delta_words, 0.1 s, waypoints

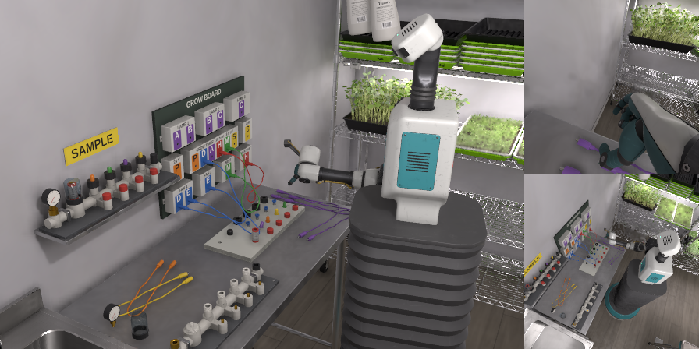R 128 922 2035, -44 87 24, 48 0 87, 40, tips 15 9 116, 15 85 116, 6 44 75, -10 40 66, -21 39 59. Base. Camera 975, 0 40 92, 100 0 0

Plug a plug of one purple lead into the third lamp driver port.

R right 1 up 1 close 11t501510491i501488491m500500500r500501501l500500500 B500500500
